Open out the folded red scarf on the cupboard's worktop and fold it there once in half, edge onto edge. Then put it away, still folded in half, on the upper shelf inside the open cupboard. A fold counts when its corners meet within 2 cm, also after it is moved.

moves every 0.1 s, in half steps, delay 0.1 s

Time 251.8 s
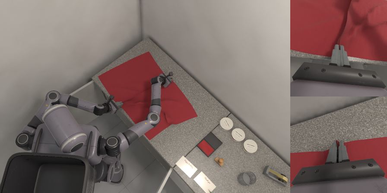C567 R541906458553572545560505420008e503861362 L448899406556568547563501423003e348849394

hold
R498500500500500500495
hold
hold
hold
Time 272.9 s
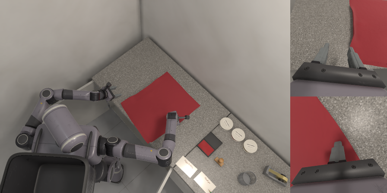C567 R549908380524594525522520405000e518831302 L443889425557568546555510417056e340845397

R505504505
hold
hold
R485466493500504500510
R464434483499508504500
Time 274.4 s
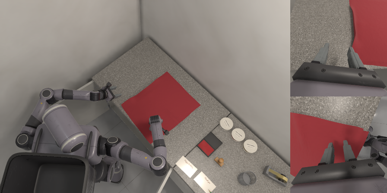C567 R509898358507600507445510417029e510819287 L443889425557568546555510417056e340845397

R430526463492542509500
R447524470493534507500
R468514484495520505500
R489506494497506504503
hold
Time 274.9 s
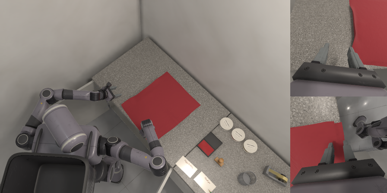C567 R495903351501600500422500437029e509818287 L443889425557568546555510417056e340845397

hold
hold
hold
hold
hold
R496510511503502496500
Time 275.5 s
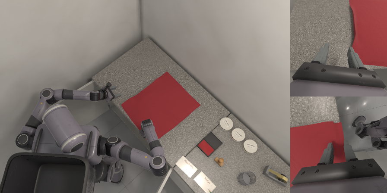C567 R495903351500600500423500437032e509818287 L443889425557568546555510417056e340845397

R490518521505504495500
R490520523505504497500
R490516519505504497500
R494510509
hold
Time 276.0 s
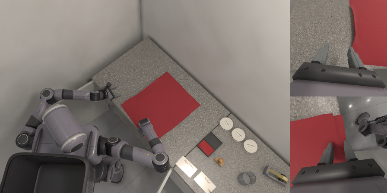C567 R493907355503600503421504439032e513821292 L443889425557568546555510417056e340845397

hold
R500500500
hold
R500504500
R500508500
R500508500
R500508500
R500508500
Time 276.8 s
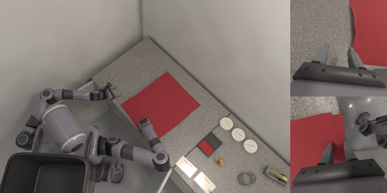C567 R493909355503600503421504439032e513822293 L443889425557568546555510417056e340845397

R500508500
hold
R500504500500500500497
R500504500500500500490
R500504500500500500497
hold
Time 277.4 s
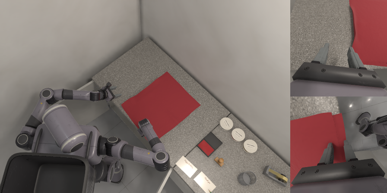C567 R493910355503600503421505439032e513822294 L443889425557568546555510417056e340845397

R500504500500500500507
hold
hold
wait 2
R500504498498500500490
R498506498498500500490
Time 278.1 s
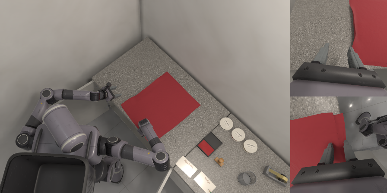C567 R493910355503600503421505439032e513822294 L443889425557568546555510417056e340845397

R497506495500500500490
R495508495
hold
R497508495
hold
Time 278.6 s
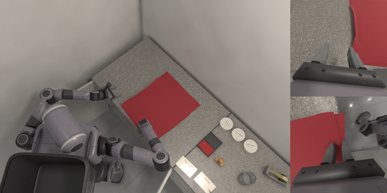C567 R492910355503600504421505439022e513822294 L443889425557568546555510417056e340845397

R499508496498500500503
hold
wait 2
R500508498498500500497
hold
hold
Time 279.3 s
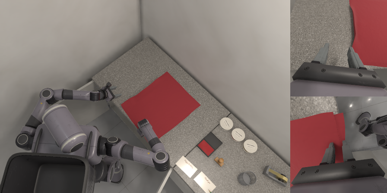C567 R492910355504600503421505439025e513822294 L443889425557568546555510417056e340845397

R506490491509500508510
R511480482518498515509
R515480472526496515500
R516486468528496511513
R517494464529496509500
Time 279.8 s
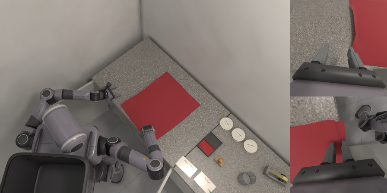C567 R494907350495598518421507438034e506815283 L443889425557568546555510417056e340845397

R517500464527496507503
R514504466528496503500
R512506470524498500500
R507506483514498501500
R503502494
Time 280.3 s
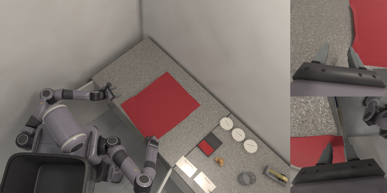C567 R499907341491591541422519440038e489814264 L443889425557568546555510417056e340845397

hold
hold
hold
hold
R502508500
R504514503
